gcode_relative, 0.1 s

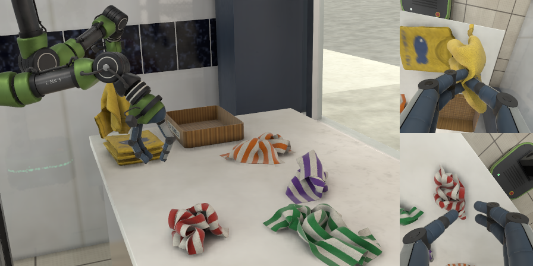R 356 -337 222, 9 0 -100, -81 59 -7, 25, tips 0 -21 146, 12 20 147, -12 21 147. L 386 477 272, 0 -1 -100, -8 100 -1, 0, tips 0 6 145, 12 -6 147, -12 -7 147. Base. Camera 137 -1485 644, 27 91 -30, 95 -30 -5

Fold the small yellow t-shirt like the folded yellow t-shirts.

T1 G91 G1 X0.0 Y0.0 Z0.0 A0.0 B0.0 C0.0 S24.3
T2 G91 G1 X-0.6 Y3.5 Z-7.5 A0.4 B-0.2 C0.5 S0.0
